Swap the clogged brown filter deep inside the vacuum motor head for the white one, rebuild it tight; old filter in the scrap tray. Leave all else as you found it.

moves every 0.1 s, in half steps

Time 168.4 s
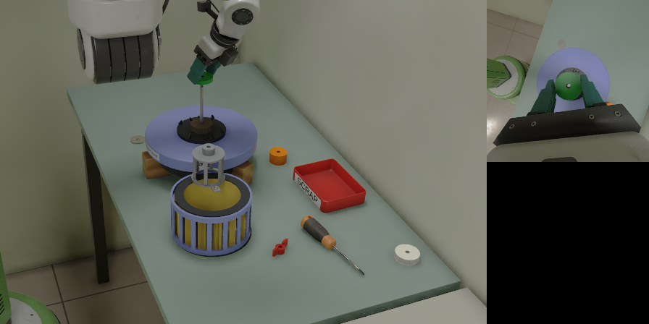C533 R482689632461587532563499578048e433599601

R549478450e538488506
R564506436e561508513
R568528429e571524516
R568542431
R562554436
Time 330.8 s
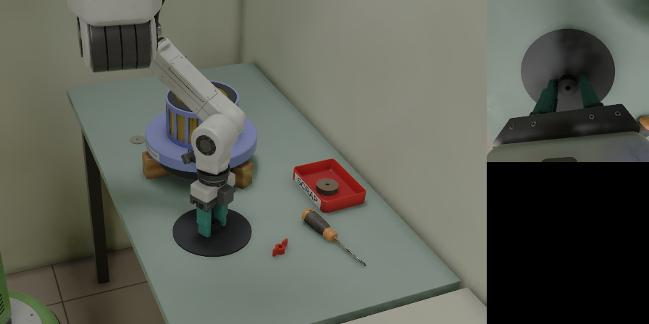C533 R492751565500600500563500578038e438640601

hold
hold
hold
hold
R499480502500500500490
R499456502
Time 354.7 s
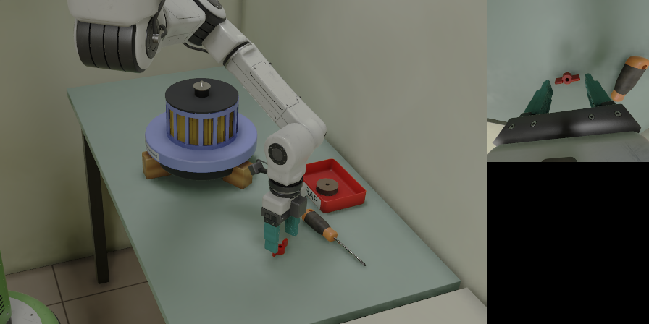C533 R529746549500600500561500579063e481640599

R498530499
R499526497
R500516500
R500508500
hold
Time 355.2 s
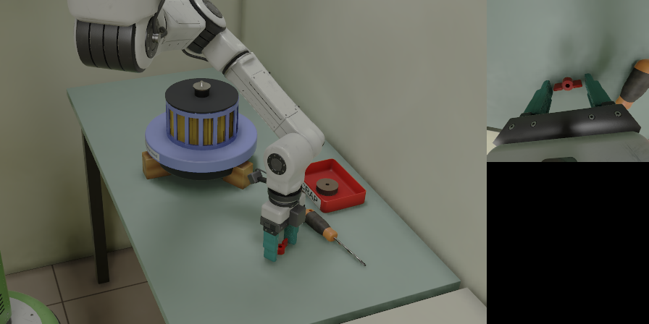C533 R528751549500600499561500579063e481644597

hold
hold
R500500500502500501475
hold
R500500500500500500500
hold
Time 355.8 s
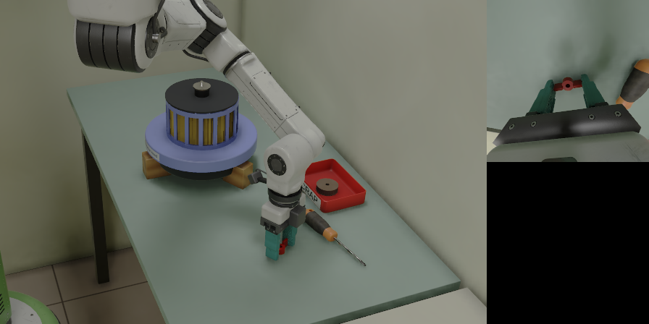C533 R528751549500600500561500579051e482644597

hold
hold
R500490500
R499472502500498500500
R495448509500490500500
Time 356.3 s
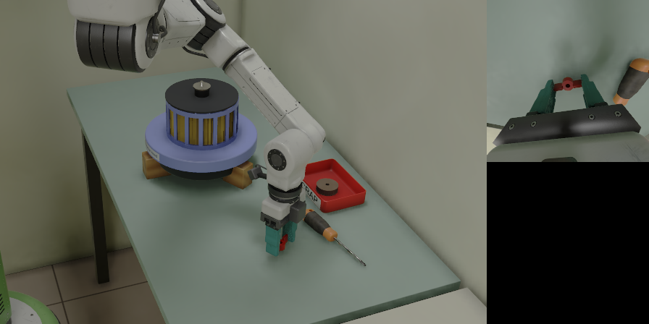C533 R528747550500600500560500580050e481643598

R490426520500476500500
R482414532500458500500
R476412545500444500500
R468416555499432502500e419448523
R466422563499422502500e412450519
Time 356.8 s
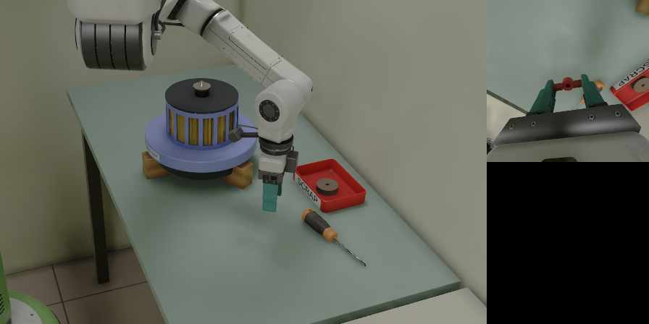C533 R522725561500600500515500599050e466630604

R463428566500416500500e408456511
R461432570500412500500e406462504
R458434573500410500500e409464497
R458438573498406499500e411466491
R458442575498404499500e416470486
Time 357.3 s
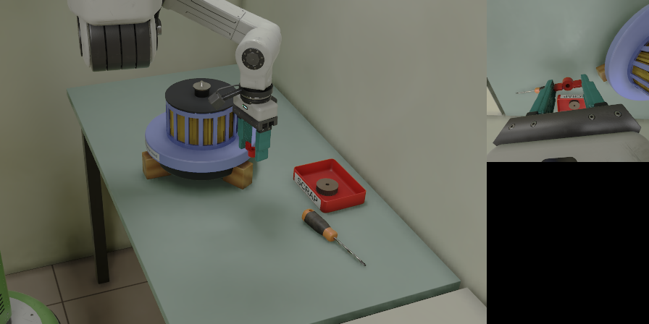C533 R511707580501600500436501577050e441619605

R457446579499402502500e421470486
R456448581499400502500e430474482
R455448582500398500500
R453454582500398500500e444474478
R453458582500396500500e452474481
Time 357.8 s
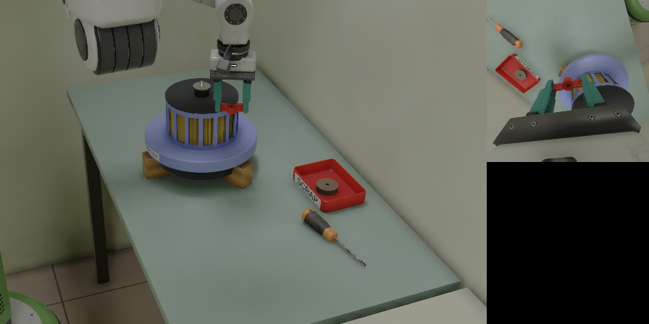C533 R499694602500600500400500493050e421611600

R455460582500396500500e460478481
R455462582500396500500e467478484
R453472582499396502500e473486485
R453474582502396501500e480490490
R457490577502402501500e487498494
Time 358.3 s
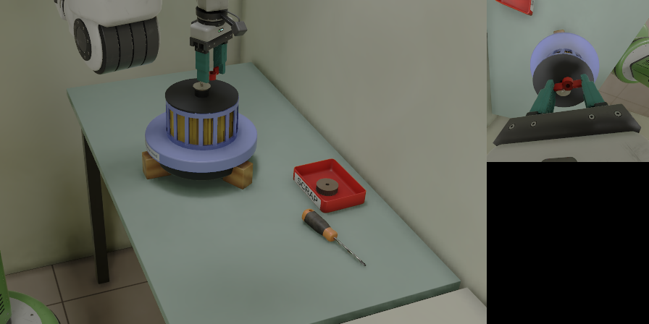C533 R487685624500600500450500414050e412607596

R462508568500416500500e491502495
R473526546500440500500
R487530523502470501500
R498526508
R502516501
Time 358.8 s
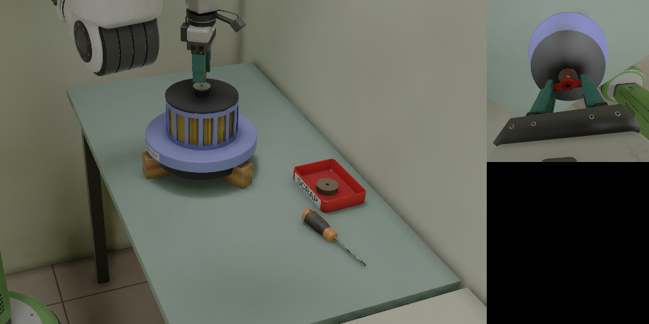C533 R482691633500600500484500401050e412610596

R501504498500500500500
hold
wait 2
R500502500
R500504500
R500508500
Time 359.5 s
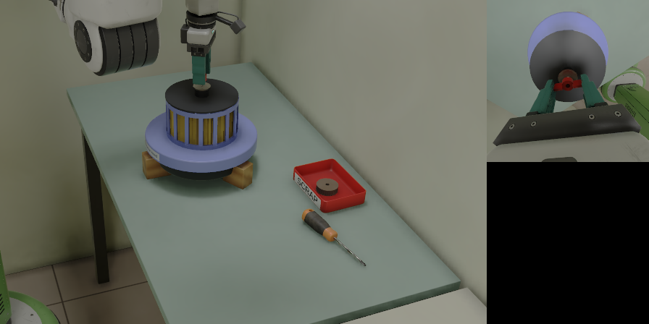C533 R482692632500600500484500401050e412611596

R500510500
R500512500
R500512500
R500500500
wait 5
R502500501
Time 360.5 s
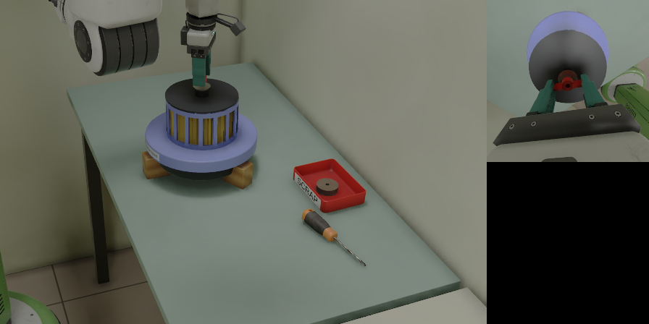C533 R482693632500600500484500401050e412612596

R504502501
hold
R501502503
R501502504
R499502504
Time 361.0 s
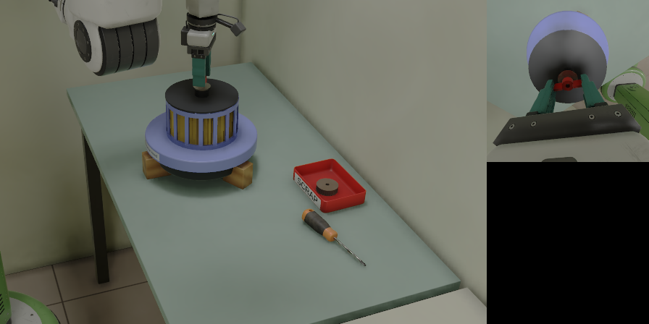C533 R482693632500600499484499401050e412612596

R497500503
R497500501
R498500499
R499500497
hold
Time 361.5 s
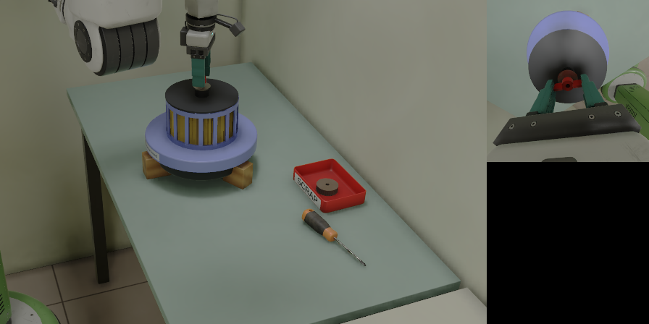C533 R482693632500600500485500401050e412612596

R501500496
R503500497
R504498499
R504498501
R504500501
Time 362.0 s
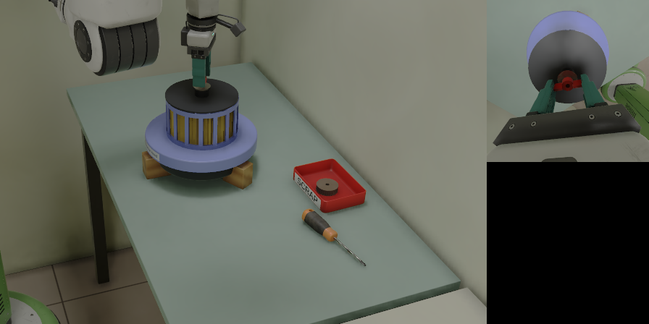C533 R482693632500600500485500401050e412612596

R502500501
R499500502
hold
hold
R500500500
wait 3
R502502501
R502506501
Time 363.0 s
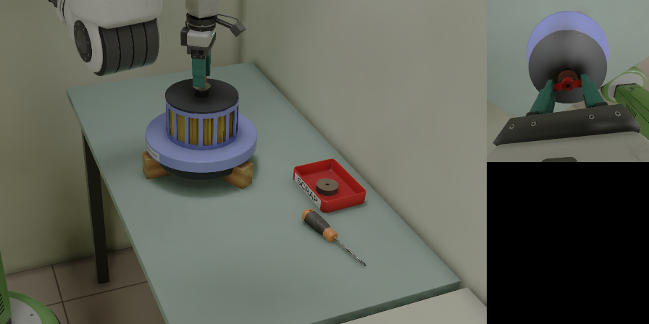C533 R482693632500600500484500401050e412612596

R502508501
R502508501
R500500500500500500500
hold
hold
R502500501
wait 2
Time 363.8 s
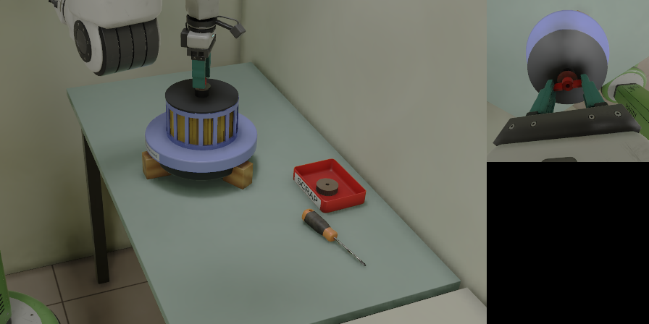C533 R482694632500600500484500401050e412613596

R502500501501512498500
R502502501501528498500
R502502501501556498500
R502502501501584498500e500506500
R502502501501598498500
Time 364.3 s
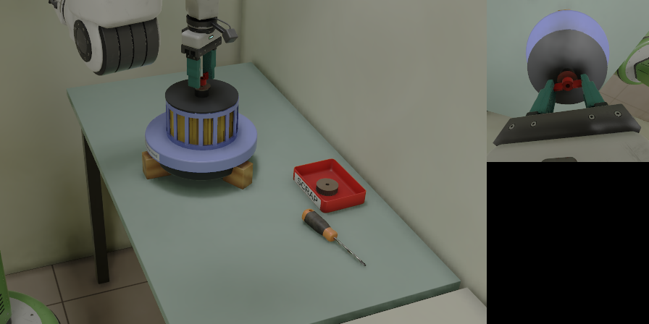C533 R482694632500600500440500420050e412613596

R502502501501592498500
R502502501501558498500
R502502501501522498500
Re504494501
hold
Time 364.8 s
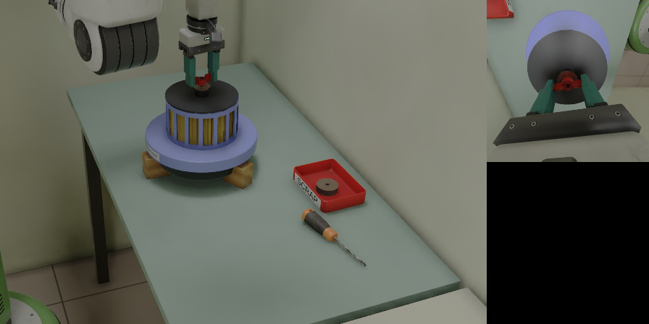C533 R482694632500600500416500445050e412614596

hold
R500500500500500500500
hold
hold
hold
R500500500500500500513
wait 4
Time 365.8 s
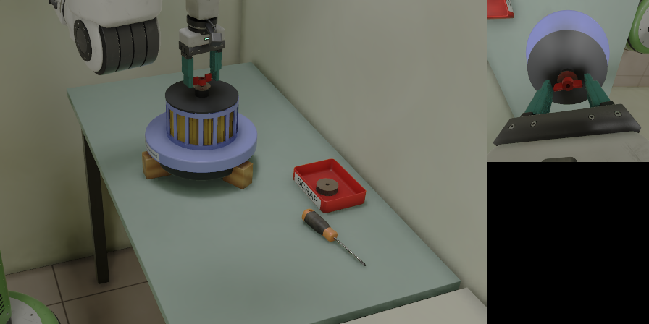C533 R482694632500600500416500445063e412614596

hold
hold
R507498492
R514494483
R521492481
R523492486
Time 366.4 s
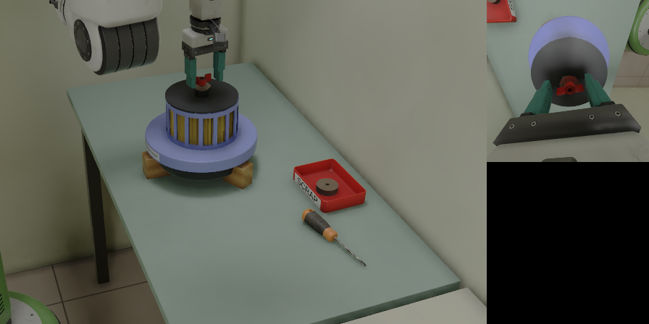C533 R485693630500600500416500445063e413613596

R526496498
R524498510
R508500521501498498500
R485500527501496498500
R475500532500494500500
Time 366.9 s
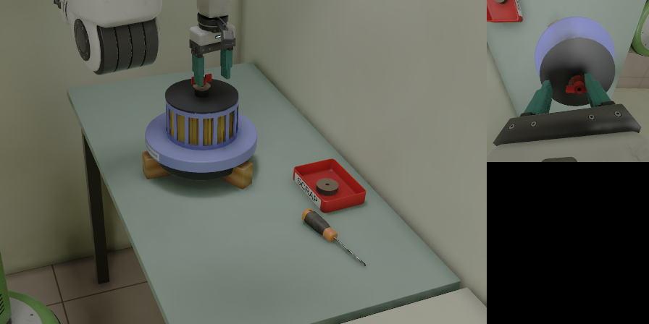C533 R488693633500600500417500444063e416614598

R472500537500494500500
R479500540500494500500e500498500
R490500539500494500500
R510500535500496500500
R522500530500494500500
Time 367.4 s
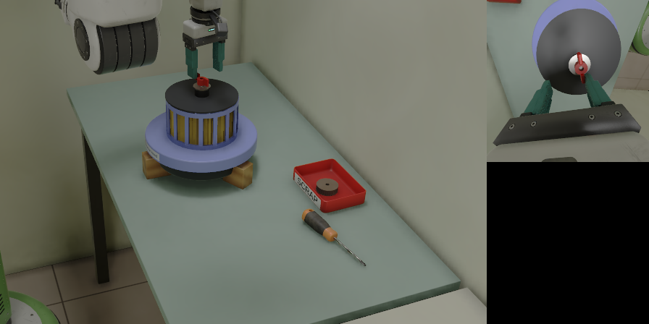C533 R484693642500600499420500440063e417615598

R533500516502494501500
R537500501502494501500
R536500486500494500500
R531500476501494498500
R527500468501494498500e503490503
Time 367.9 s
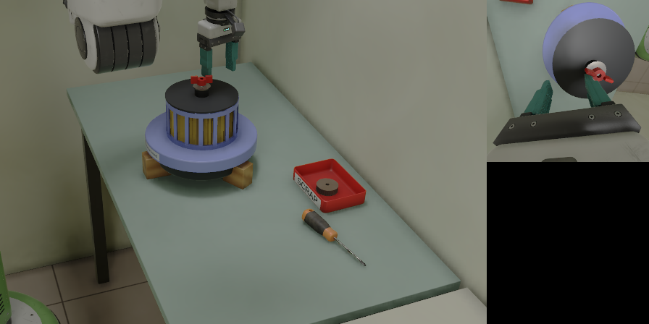C533 R493693642500600500424500435063e424616601

R521500465500494500500e503490503
R509498465500494500500e492496498
R492500466500494500500e480496492
R475500471500494500500e470494489
R467500479498494499500e466496487
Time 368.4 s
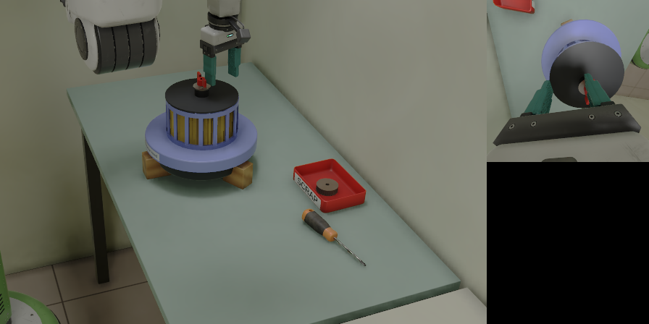C533 R493693634500600501427501431062e421614600

R461500496498494499500e470500489
R462502513499494502500e476500490
R463502526499494502500e483502493
R465500531500494500500e485502493
R472500535500494500500e492502500
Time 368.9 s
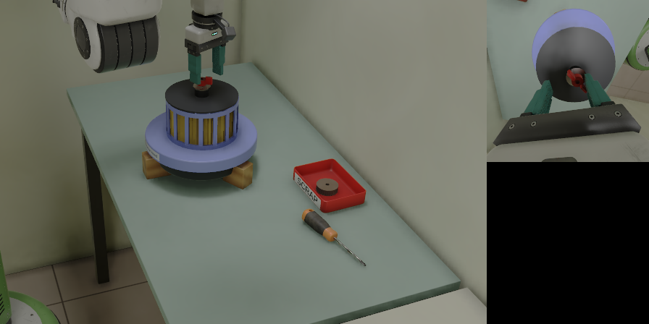C533 R484693637500600500431500427063e415614597

R484500537500494500500e505504504
R501500536500494500500e518504510
R516500534500494500500
R528500523502496501500
R537500509502496501500
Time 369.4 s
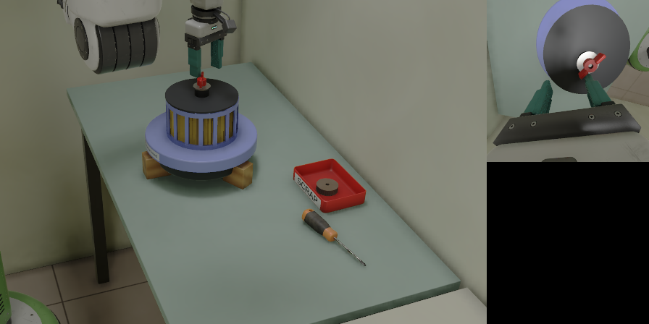C533 R485693645500600499435500424063e419615599

R538500493500494500500
R535500482500492500500
R534498473501494498500
R530498472501494498500
R514500469500494500500
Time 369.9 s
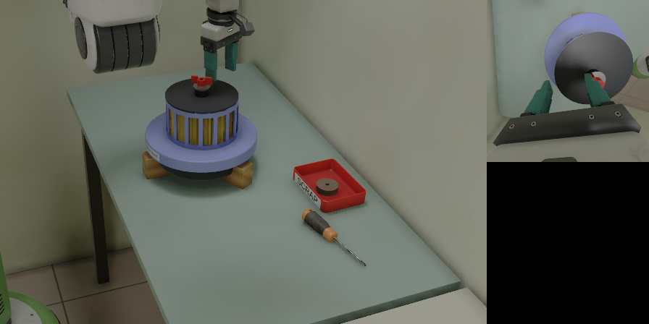C533 R494693641500600500439500420063e424616601

R496500465500494500500e485490495
R481500467500494500500e472488489
R473500473500494500500e466492487
R478500483
R487500494
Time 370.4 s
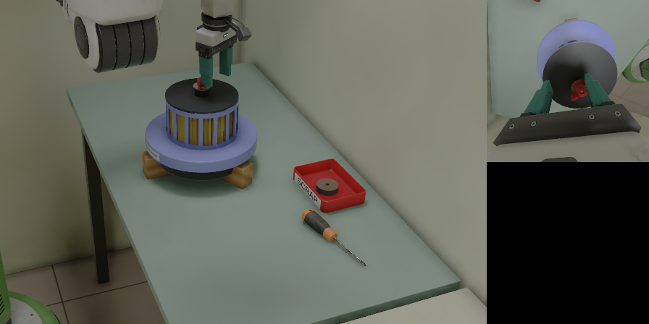C533 R490693634500600501443501418063e418614599

hold
hold
R483500507500496500500
R468500515500494500500
R460500521500494500500
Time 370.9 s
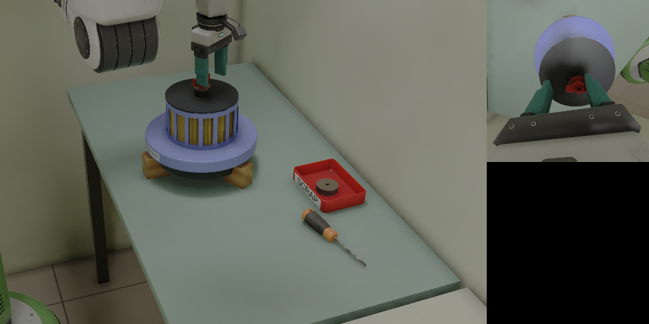C533 R487693635500600500445500416063e416614598

R461500525500496500500
R467500532500494500500
R481500534500494500500e503498503
R499500535500494500500
R514500536502496501500
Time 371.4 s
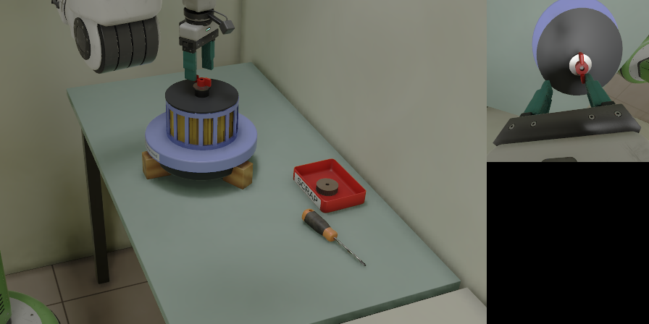C533 R481693643501600499450500413063e415615597

R525500527502496501500
R534500513500494500500
R539500497500494500500
R538500487500494500500
R538498480500494500500
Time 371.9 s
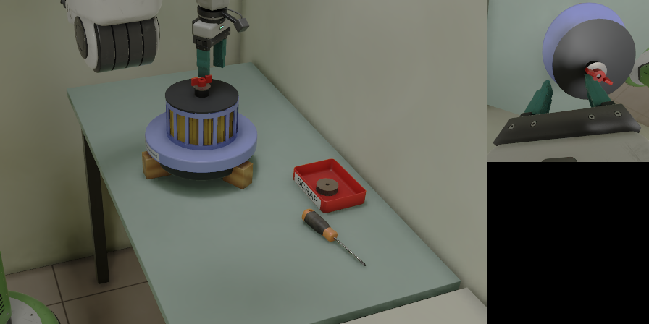C533 R488693645500600499454499411063e422616600

R533500475501494498500e513492506
R518500468501494498500
R501500465500494500500
R485500466500494500500
R475500471500494500500
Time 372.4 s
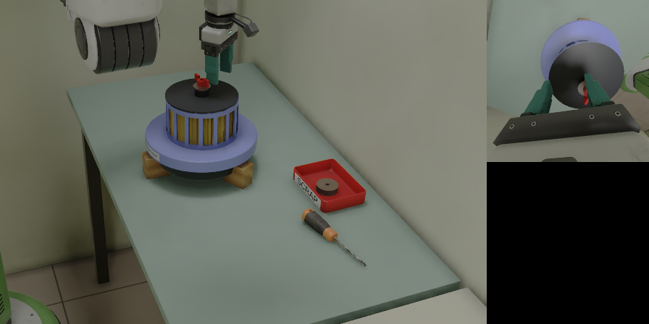C533 R492693637500600500459500409062e421614600

R465500485500492500500
R460500500498492499500
R457500512497494501500
R457500518499496502500
R461502524499494502500
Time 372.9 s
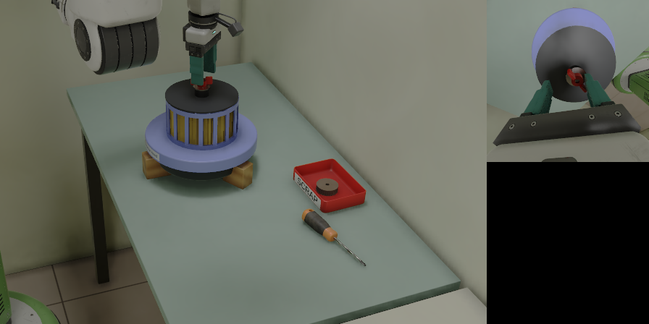C533 R482693637500600500464500407063e413614597

R474500530500494500500e494498498
R491500535500494500500e509498505
R505500537500494500500e522500511
R520502531500494500500e529504515
R531500520502496501500e531502516
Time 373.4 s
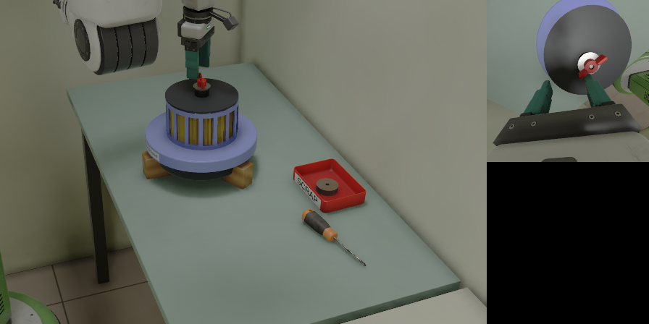C533 R480694646500600499470499405063e416615598

R539500504502496501500
R540498494500494500500
R540498487501492498500
R537500482501494498500
R523500474500494500500
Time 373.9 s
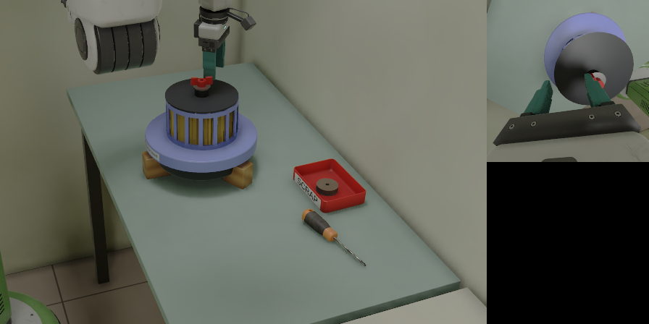C533 R490694644501600500475500403063e423615601

R508500467500494500500
R492500464500494500500
R484500464500494500500
R484500464
R485500466
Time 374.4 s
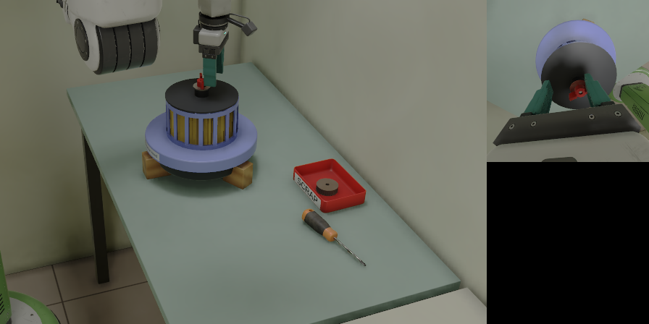C533 R489694635500600501479501402063e418614599

R482504476498494499500
R477506487498488499500
R474508496500482500500
R475506505500478500500
R484504505500480500500
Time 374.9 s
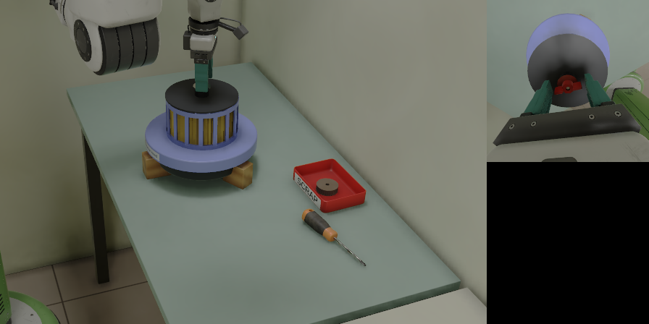C533 R483695632501600500492500400063e412615596

R495500503500482500500
hold
R500500500499496502500
R500500500
R500500500500500500500
